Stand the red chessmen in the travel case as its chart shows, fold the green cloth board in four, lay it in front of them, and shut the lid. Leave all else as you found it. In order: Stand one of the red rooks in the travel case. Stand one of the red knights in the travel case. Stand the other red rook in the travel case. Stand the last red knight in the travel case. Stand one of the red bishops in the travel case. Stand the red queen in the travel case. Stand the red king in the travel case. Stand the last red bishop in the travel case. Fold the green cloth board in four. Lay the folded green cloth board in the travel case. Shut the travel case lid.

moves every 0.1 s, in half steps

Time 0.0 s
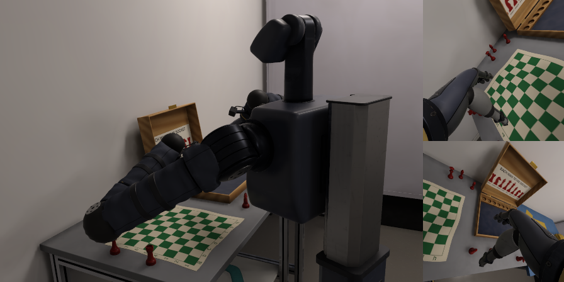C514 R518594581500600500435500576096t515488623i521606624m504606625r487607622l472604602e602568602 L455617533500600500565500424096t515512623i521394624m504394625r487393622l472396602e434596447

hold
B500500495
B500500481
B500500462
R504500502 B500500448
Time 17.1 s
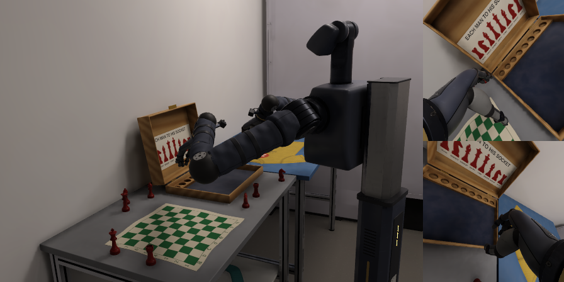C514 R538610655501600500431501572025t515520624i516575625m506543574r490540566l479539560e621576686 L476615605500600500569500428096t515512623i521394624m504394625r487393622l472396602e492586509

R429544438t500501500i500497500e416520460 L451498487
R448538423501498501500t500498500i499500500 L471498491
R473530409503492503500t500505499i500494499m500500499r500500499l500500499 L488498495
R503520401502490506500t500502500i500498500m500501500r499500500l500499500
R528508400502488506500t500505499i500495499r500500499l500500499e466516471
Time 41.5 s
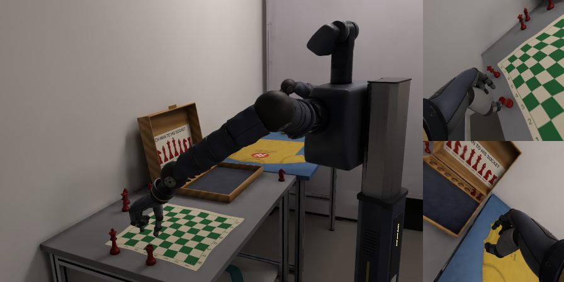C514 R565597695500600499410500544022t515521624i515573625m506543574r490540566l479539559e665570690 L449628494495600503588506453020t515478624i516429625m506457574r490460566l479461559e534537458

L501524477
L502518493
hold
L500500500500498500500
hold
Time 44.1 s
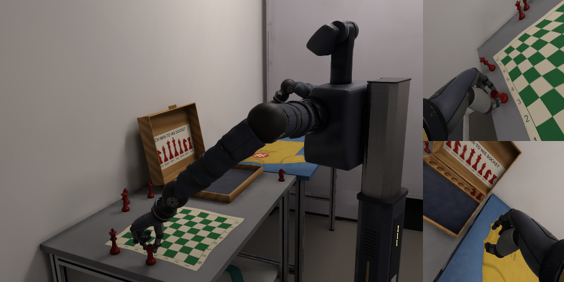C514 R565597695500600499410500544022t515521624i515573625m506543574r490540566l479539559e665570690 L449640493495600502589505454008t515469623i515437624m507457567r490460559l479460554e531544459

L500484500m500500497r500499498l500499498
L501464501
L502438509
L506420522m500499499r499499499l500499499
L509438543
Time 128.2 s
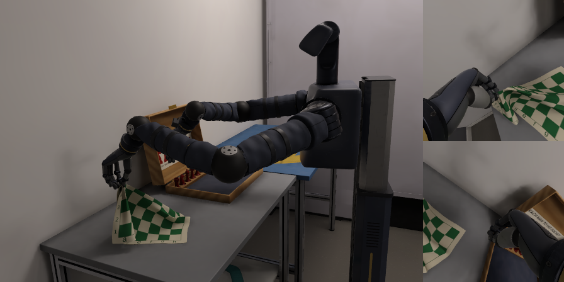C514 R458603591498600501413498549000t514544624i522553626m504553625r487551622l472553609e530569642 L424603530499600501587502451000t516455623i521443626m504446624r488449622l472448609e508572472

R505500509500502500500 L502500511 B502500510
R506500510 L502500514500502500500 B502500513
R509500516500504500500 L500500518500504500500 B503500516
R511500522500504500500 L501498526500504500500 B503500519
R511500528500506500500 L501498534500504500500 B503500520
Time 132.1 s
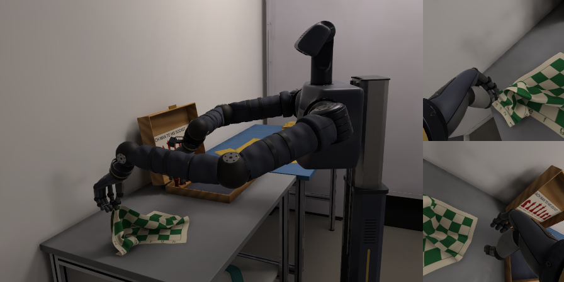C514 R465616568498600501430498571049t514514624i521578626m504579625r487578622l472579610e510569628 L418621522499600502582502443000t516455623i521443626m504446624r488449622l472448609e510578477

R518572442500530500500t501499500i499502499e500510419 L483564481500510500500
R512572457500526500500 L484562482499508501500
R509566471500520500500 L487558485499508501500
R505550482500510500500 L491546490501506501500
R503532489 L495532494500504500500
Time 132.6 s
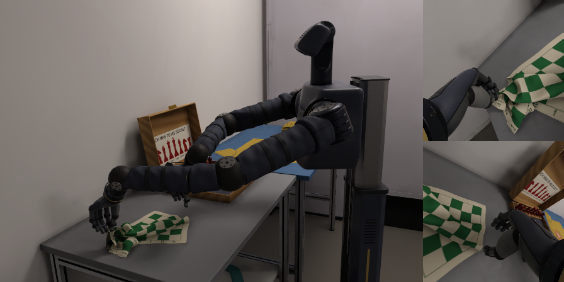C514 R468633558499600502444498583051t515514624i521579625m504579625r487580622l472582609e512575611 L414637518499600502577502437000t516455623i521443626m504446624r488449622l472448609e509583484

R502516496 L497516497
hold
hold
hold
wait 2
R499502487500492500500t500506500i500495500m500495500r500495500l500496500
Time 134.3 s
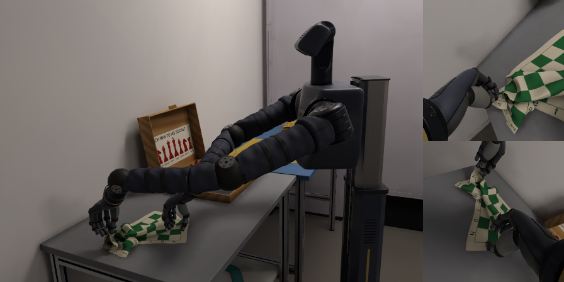C514 R465646532498600501407498535029t515526624i521570625m504569625r487571622l472573609e518585598 L414638518499600501577502436000t516455623i521443626m504446624r488449622l472448609e509583486

R499526496t500498501
R500514500500500500500m500502500
hold
Rt500499500
Rt500499500
hold
R500502500
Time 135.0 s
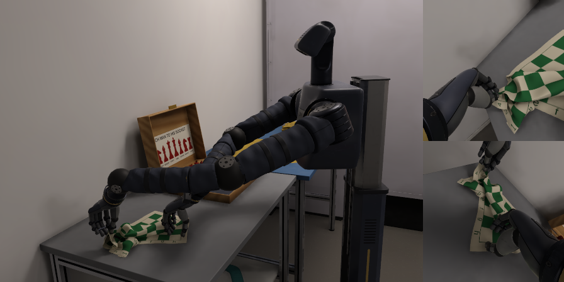C514 R464649532498600501407498535032t515524624i521570626m504571625r487571622l472573609e519587597 L414638518499600501577502436000t516455623i521443626m504446624r488449622l472448609e509583486

R500506500
R503508500
R504508502500498500500
R516506499500490500500
R531506496500480500500
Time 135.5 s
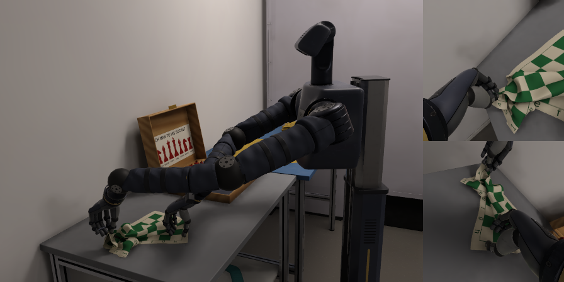C514 R466649531498600500405498532030t515526624i521570626m504571625r487571622l472573609e519588598 L414638518499600501577502436000t516455623i521443626m504446624r488449622l472448609e509583486

R544508495500474500500t500497501
R550508496501470499500t500496501
R550508496501470499500t499494501
R548508494500470500500
R544510495500474500500t499493501
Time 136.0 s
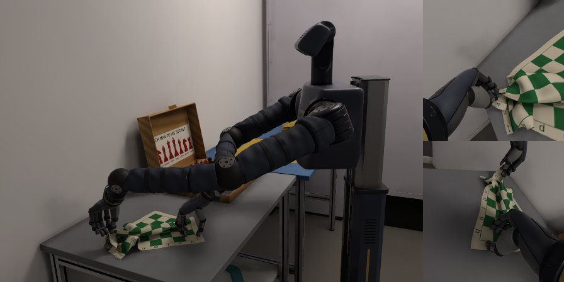C514 R479649530497600499400497504029t515526624i521570626m504571625r487571622l472573609e517589608 L414638518499600501577502436000t516455623i521443626m504446624r488449622l472448609e509583486

R537510496501478499500
R524510500501488499500t500492501
hold
Rt500492501
hold
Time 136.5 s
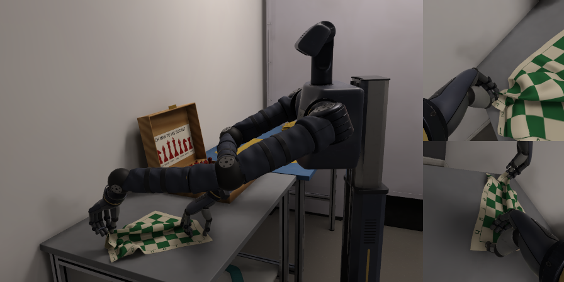C514 R483649529498600500400498496032t515523624i521570626m504571625r487571622l472573609e517590611 L414638518499600501577502436000t516455623i521443626m504446624r488449622l472448609e509583486

hold
Rt500493501
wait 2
R501490501e501504504
R500470506500502500500e502506509
R489458521500518500500t500501500e500500506
R478458538500536500500t500505500
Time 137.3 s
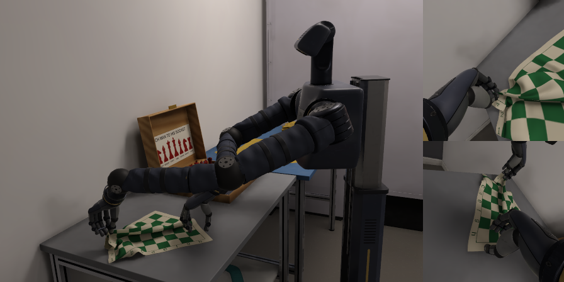C514 R482645530498600500400498499038t515517625i521570626m504571625r487571622l472573609e517590612 L414638518499600501577502436000t516455623i521443626m504446624r488449622l472448609e509583486

R469470549500550500500
R464488556503558500500e496488493
R464498556503562500500e498490486
R463496555501560501500e499494487
R470496551500554500500e498490489
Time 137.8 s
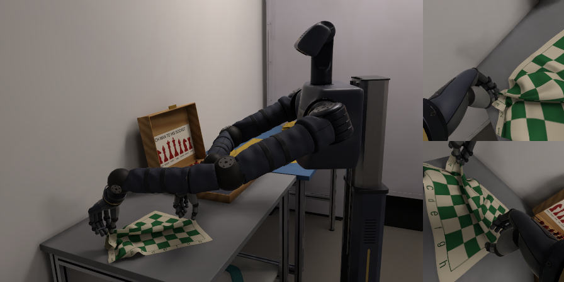C514 R472640546498600501415498552033t515522625i521570626m504571625r487571622l472573609e516588610 L414638518499600501577502436000t516455623i521443626m504446624r488449622l472448609e509583486

R475496544500546500500e494480490
R478496533500536500500e492478491
R485498522501524499500e496486493
R494500511501512499500
hold
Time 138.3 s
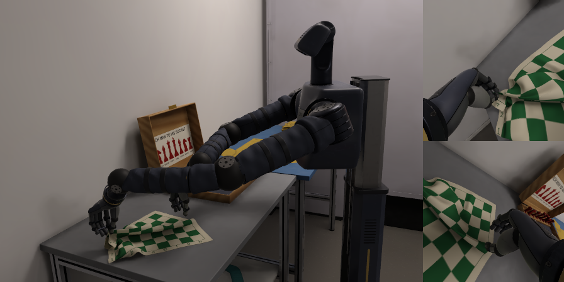C514 R467639553500600501434499575033t515523625i521570626m504571625r487571622l472573609e515585608 L414638518499600501577502436000t516455623i521443626m504446624r488449622l472448609e509583486

hold
hold
R500506500501492501500t500493499i500508500m500508500r500507500l500507500
R501512501501484501500t500492499i500509500m500509500r500508500l500508500
R501518504499478501500
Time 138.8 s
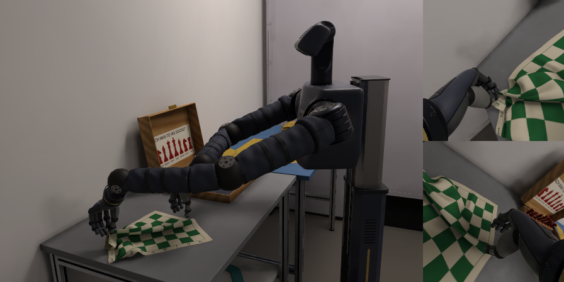C514 R467641554499600502428498570047t515516624i521578626m504578625r487578622l472580609e515585610 L414638518499600501577502436000t516455623i521443626m504446624r488449622l472448609e509583486

R501524504499476501500t500497500
R501528504500482500500
R501530501500490500500
R501526501
R500518500
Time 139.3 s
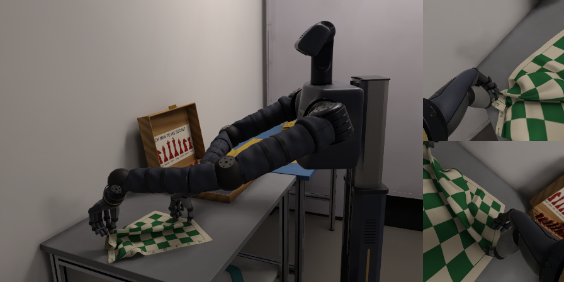C514 R468648554498600501421498561050t515515624i521579626m504580625r487579622l472581609e516589614 L414638518499600501577502436000t516455623i521443626m504446624r488449622l472448609e509583486

R500508500
hold
R500500500
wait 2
R500504500
R500508500
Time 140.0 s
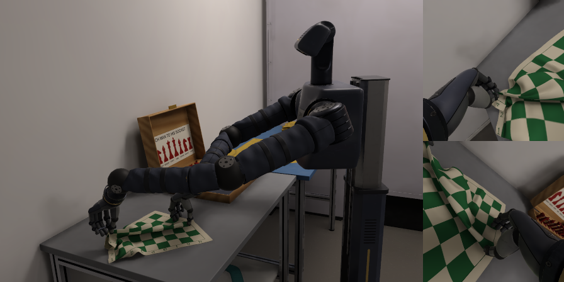C514 R467649554498600501421498561050t514514624i521579626m504580625r487579622l472581609e516589613 L414638518499600501577502436000t516455623i521443626m504446624r488449622l472448609e509583486

R501510501
hold
hold
Rt501499500
R501510501
Rt501502501i500497500m500497500r500498500l500498500
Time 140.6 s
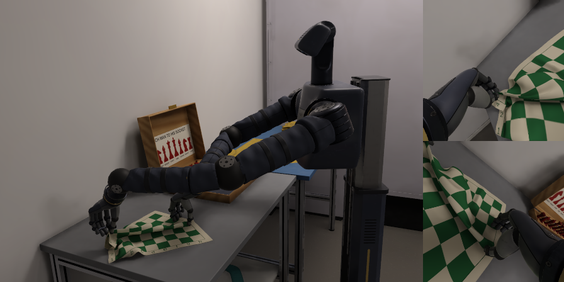C514 R468649554498600501421498561050t515515624i521579626m504579625r487579622l472581609e516590613 L414638518499600501577502436000t516455623i521443626m504446624r488449622l472448609e509583486

Rt501507500m500498500r500495500l500495500
Rt501515499i500493499m500497500
Rt502520496i500491498m500496499r500495500l500496500
Rt501513498i500494499r500496500l500496500
Rt500495501i500501500m500500501
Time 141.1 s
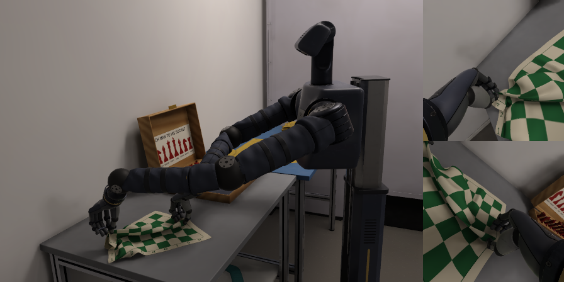C514 R467650554498600501421498561025t516532622i521569624m504574624r487572622l472574609e516590613 L414638518499600501577502436000t516455623i521443626m504446624r488449622l472448609e509583486

R500508500t499495502i500500501m500499501r500496500l501496500
Rl501497500
R503510500t500498501l500497500
Rt500503500i500496500m500497500r500498500l500497500
Rt500505499i500495499
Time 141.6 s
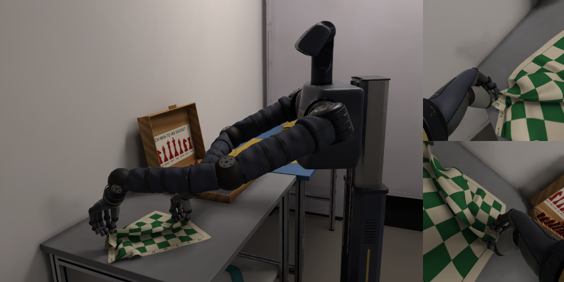C514 R467650554498600501421497561024t515531623i521568625m504572625r487568622l472569609e516590613 L414637518499600501577502436000t516455623i521443626m504446624r488449622l472448609e509583486

Rt501512497i500491498m500495499r500498500
Rt501514496i500491498m500495499r500497500l500498500
Ri500493499m500495500
R501510499t501507498i500495499m500496500r500497500l500497500
Ri500496499m500497500r500497500l500497500
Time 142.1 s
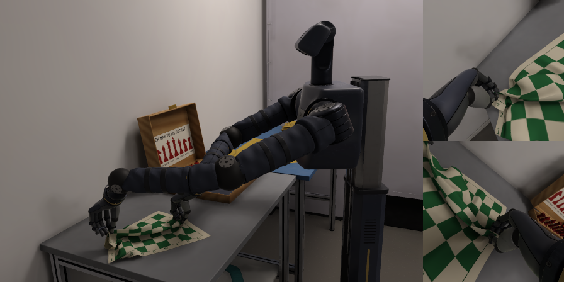C514 R467650555497600502421497561003t517544619i521559623m504565623r487564622l472566609e516590613 L414637518499600501577502436000t516455623i521443626m504446624r488449622l472448609e509583486

Rt500505499i500495499m500497500r500497500l500496500
Rr500497500
R503510500t500506498i500494499m500498500l500498500
Rm500498500r500498500l500498500
Rt500507498i500493499
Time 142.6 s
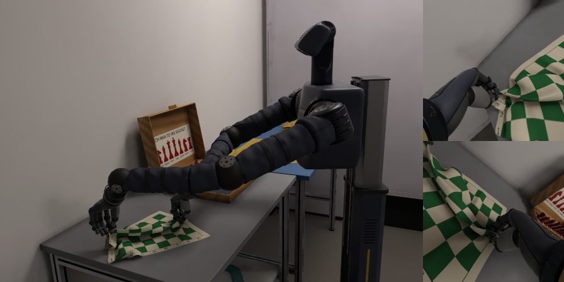C514 R467650555497600502421497561001t517544620i521559623m504562623r487561622l472562609e516590613 L414637518499600501577502436000t516455623i521443626m504446624r488449622l472448609e509583486

Rm500498500r500498500
Rt501508497i499492498m500498500l500498500
Rt501509497m500497500r500498500
Ri499491497l500498500
hold
Rt501510496m501497499r500499500l500499500
Rr500499500
L500500500
R501502501m500497499 L500492500
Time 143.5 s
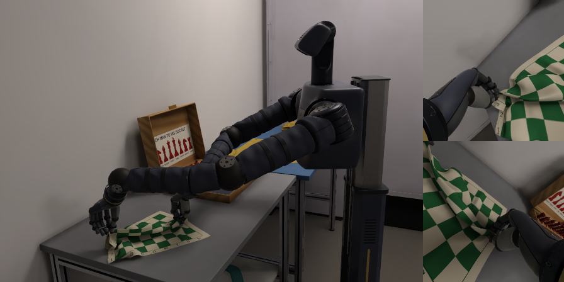C514 R467650554497600501421497561000t516544621i520559624m505560624r487557622l472559609e516590613 L414637518499600501577502436000t516455623i521443626m504446624r488449622l472448609e509583486

R501488504500498497500i500490497 L499484501500498500500
R498464510499496499500r500499500l500499500 L500476503
R498444515499496499500t501511496 L504470502500496500500
R496434522500496500500m500497499 L505460503500494500500
R493432531500496500500e485460537 L505456506500494500500
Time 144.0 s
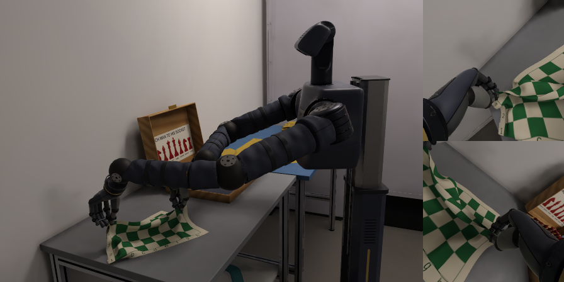C514 R467637558498600501419498558000t516545621i521559625m504560624r487556622l472558609e514585619 L415629519499600501579502439000t516455623i521443626m504446624r488449622l472448609e509581482

R489434539501496499500t501511495i500489496m500496499r500499500l500499500e488460543 L508452509500494500500
R487438546500494497500e492466548 L512450513500494500500
R489442550499494499500 L515450516500494500500
R488444553500494500500t500511495i499488496 L517452519500494500500
R487446554 L517452522500492500500
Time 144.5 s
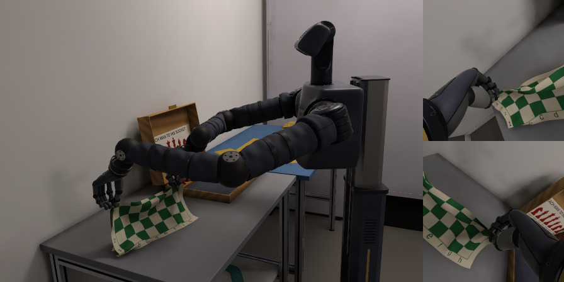C514 R463621572498600501416498554000t517545621i521559625m504558624r487555622l472557609e512576632 L418616523498600501583502444000t516455623i521443626m504446624r488449622l472448609e510577477

R484446554500496500500 L519454521500492500500e504480483
R485446556499494499500t500512495m500497499r500499500l501499500 L519458521500494500500e501478486
R487448554500494497500 L517460519500494500500
R489450550501496499500 L517466519
R487454546500496500500 L515470516500496500500
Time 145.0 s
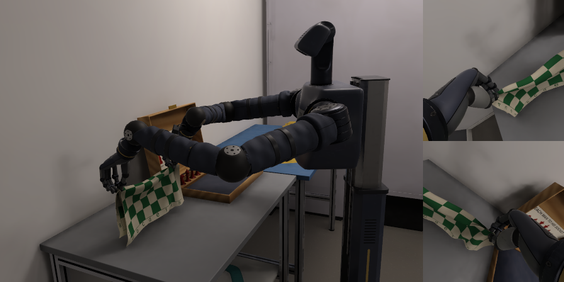C514 R460608585499600501414499550000t517545622i521559625m504558624r487554622l473556609e514569646 L422606528498600501586502449000t516455623i521443626m504446624r488449622l472448609e511573474

R489466536i499488496e507476529 L511478512
R494476524500498500500 L508482509501498499500
R498488513 L505490506501498499500
Rt501513495
Ri500488496
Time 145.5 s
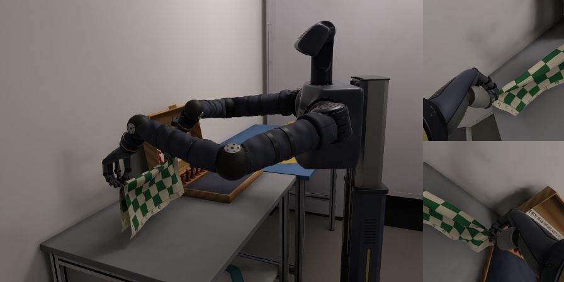C514 R458602591499600501413499549000t517545622i521559625m504558624r487554622l473556609e515565651 L424602530498600501587502451000t516455623i521443626m504446624r488449622l472448609e510571474

Ri500487496m500497499r500499500l500499500
hold
Rt501514494m500496499
Rr500499500l500499500
Ri498487495
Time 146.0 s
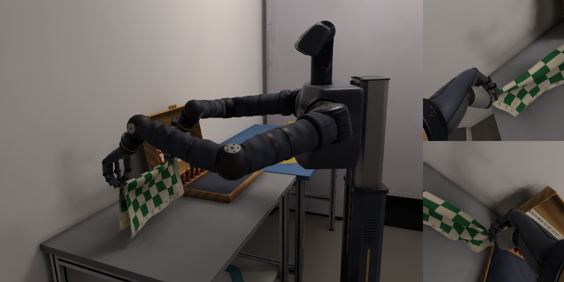C514 R458602591499600501413499549000t517544622i522558626m504556624r487553622l473555609e515565651 L424602530498600501587502451000t516455623i521443626m504446624r488449622l472448609e510571474

hold
Ri499486495
Rm501497499
hold
Rr500499500
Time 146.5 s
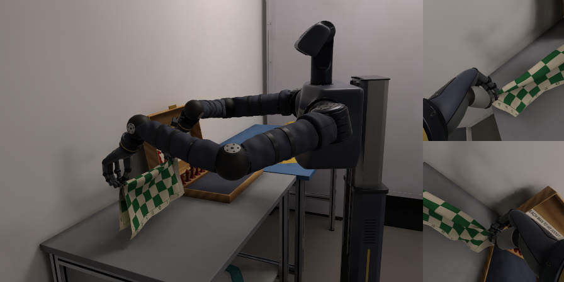C514 R458603591499600501413499549000t517544622i522558626m504556624r487553622l473554609e515565651 L424602530498600501587502451000t516455623i521443626m504446624r488449622l472448609e510571474

Rl500499500
hold
hold
R500500497 L500500497
R499500496 L500500494 B500500498
R496500493500498500500 L499500490500498500500 B499500494
